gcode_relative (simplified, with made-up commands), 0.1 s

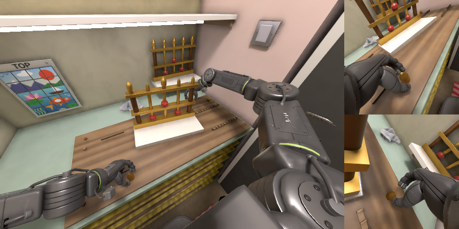R 616 -427 69, 0 0 -100, 87 50 0, 34, tips 13 16 104, 20 63 105, 5 62 105, -9 34 55, -18 33 50. L 349 24 30, -17 -29 -94, -87 50 0, 34, tips 13 -16 105, 19 -63 105, 5 -63 106, -8 -34 55, -18 -33 50. Base. Camera 128 -40 490, 66 -34 -67, -46 -89 0

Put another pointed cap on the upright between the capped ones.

T1 G91 G1 X0.0 Y0.0 Z0.0 A0.0 B0.0 C0.0 S34.0
T2 G91 G1 X0.0 Y0.0 Z0.0 A0.0 B0.0 C0.0 S32.5
T2 M100 (thumb) 0.0 -2.1 0.0
T2 M100 (middle) 0.0 1.6 0.0
